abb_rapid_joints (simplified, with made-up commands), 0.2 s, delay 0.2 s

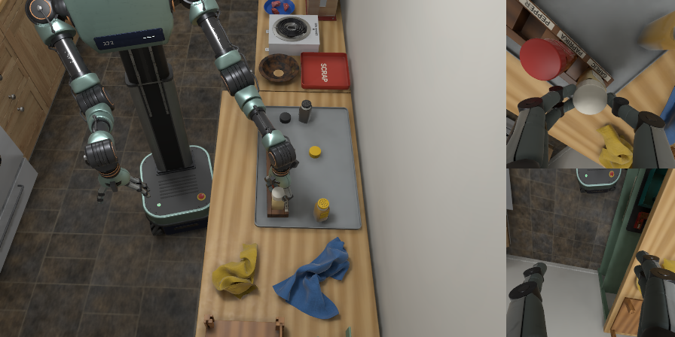R joints 46 -17 67 -13 -114 -83, 612 -100 1136, 0 0 -100, 0 100 0, 126, tips 0 -75 146, 12 74 147, -12 74 147. L joints 48 17 35 12 -84 -168, 622 415 981, 1 0 -100, 89 45 0, 40, tips 0 29 145, 12 -28 146, -12 -28 146. Torso joints 911. Base. Camera 1363 173 2309, -54 11 -83, 21 98 -1
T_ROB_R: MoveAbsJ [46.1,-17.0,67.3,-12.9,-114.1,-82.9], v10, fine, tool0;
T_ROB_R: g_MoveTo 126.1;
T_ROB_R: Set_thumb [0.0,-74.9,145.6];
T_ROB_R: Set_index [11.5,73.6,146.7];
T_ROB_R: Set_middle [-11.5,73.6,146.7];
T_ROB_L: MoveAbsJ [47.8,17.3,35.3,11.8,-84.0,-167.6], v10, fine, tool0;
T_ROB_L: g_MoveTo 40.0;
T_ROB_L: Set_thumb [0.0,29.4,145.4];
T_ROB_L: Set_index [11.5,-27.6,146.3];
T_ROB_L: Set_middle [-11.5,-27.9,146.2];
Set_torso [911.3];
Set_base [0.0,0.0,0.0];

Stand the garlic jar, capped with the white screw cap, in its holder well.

T_ROB_R: MoveAbsJ [46.1,-17.0,67.4,-12.9,-114.2,-82.9], v10, fine, tool0;
T_ROB_L: MoveAbsJ [48.1,17.3,34.7,11.8,-83.9,-167.6], v20, fine, tool0;
T_ROB_L: g_MoveTo 47.0;
T_ROB_L: Set_thumb [0.0,33.4,145.6];
T_ROB_L: Set_index [11.5,-31.8,146.5];
T_ROB_L: Set_middle [-11.5,-32.1,146.4];
Set_base [0.2,-0.1,0.0];
